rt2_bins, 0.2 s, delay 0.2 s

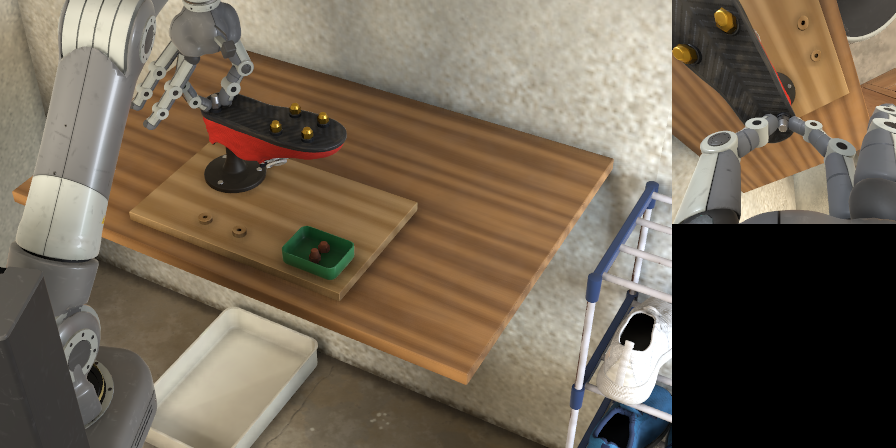R 673 -48 190, 0 0 -100, -60 80 0, 12, tips 0 -20 175, 30 119 162, 0 15 177, -30 122 159. Camera -824 -575 1211, 75 17 -64, 19 -98 -3

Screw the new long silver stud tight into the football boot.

0 129 128 128 128 128 50 255 128 128 128 128 126 130 128 130 129 128 124 131
